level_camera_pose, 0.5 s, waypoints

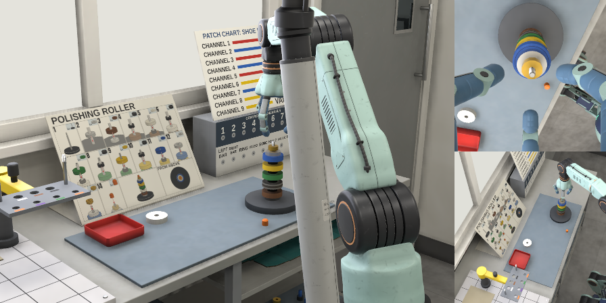R 122 430 1612, 0 100 -1, 50 -1 -87, 58, tips 0 -37 146, 32 19 147, -32 19 147. Base. Camera 1457, 0 29 96, 100 0 0
R531608653500600499550499413058t500500500i500500500m500500500 B500500500

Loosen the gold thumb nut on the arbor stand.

R531616653500600499550499414027t500517500i485491500m515492500
